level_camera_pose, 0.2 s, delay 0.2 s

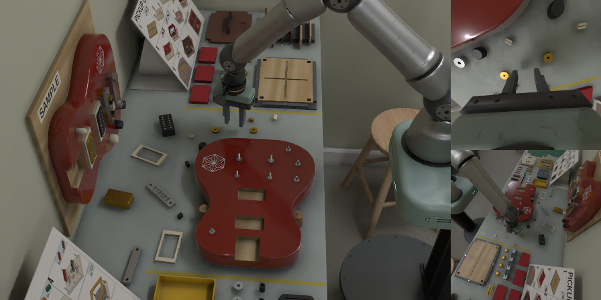R 4 1170 1299, 0 100 0, -94 1 35, 34. Base. Camera 1207, -1 70 71, 100 2 0
R501792575500600500406501535034 B500500500

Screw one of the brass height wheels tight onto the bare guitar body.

R502791575500600500406501533034
